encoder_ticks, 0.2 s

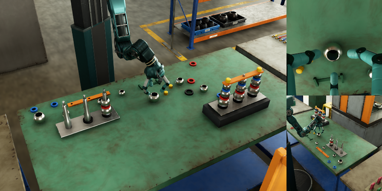R joints 31 18 108 32 -99 138, 464 -164 895, 0 0 -100, -92 -40 0, 64, tips 0 -40 147, 35 20 147, -35 20 147. Torso joints 677. Base. Camera 1148 -1167 1806, -47 63 -62, 80 60 0
2403,2258,3277,2412,922,3623,64,0,-40,147,35,20,147,-35,20,147,677,0,0,2048

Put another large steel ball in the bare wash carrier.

2394,2242,3263,2408,948,3606,63,0,-39,147,35,20,148,-35,20,148,677,0,0,2048
